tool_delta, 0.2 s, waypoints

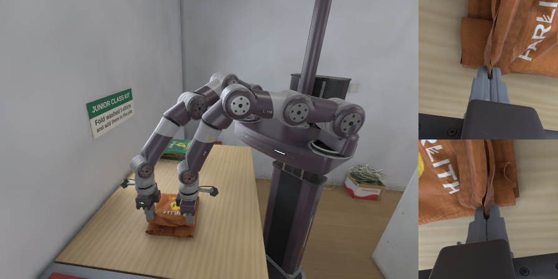R -216 586 597, 1 100 6, -8 6 -99, 5. L -59 586 576, 2 100 8, 9 -8 99, 4. Base. Camera 647, 1 40 91, 100 -2 0

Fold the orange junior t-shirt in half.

R500503519500500500499 L500496519499500500496 B500500500
